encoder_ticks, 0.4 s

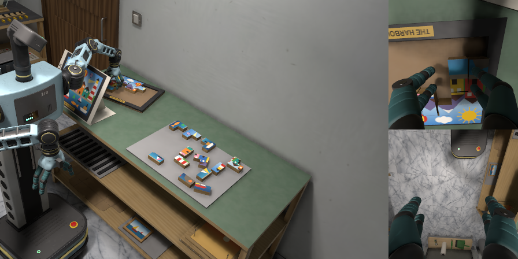R joints 113 48 -97 101 -73 97 144, 461 -191 290, 0 0 -100, 0 100 0, 112, tips 19 -66 131, 19 66 131, -19 66 131, -19 -66 131. L joints 74 130 -132 50 -41 60 89, -146 728 59, 0 0 -100, -99 -12 0, 65, tips 19 41 131, 19 -41 131, -19 -40 131, -19 42 131. Torso joints 700. Base. Camera 1311 -759 1301, -38 71 -59, 81 57 15
3334,2589,945,3199,1220,3151,3684,112,19,-66,131,19,66,131,-19,66,131,-19,-66,131,2886,3529,543,2621,1582,2728,3058,65,19,41,131,19,-41,131,-19,-40,131,-19,42,131,700,0,0,2048

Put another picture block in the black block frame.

3334,2588,946,3199,1220,3151,3684,112,19,-66,131,19,66,131,-19,66,131,-19,-66,131,2668,3574,738,2992,1493,2594,3091,68,19,42,131,19,-42,131,-19,-42,131,-19,42,131,700,0,0,2048
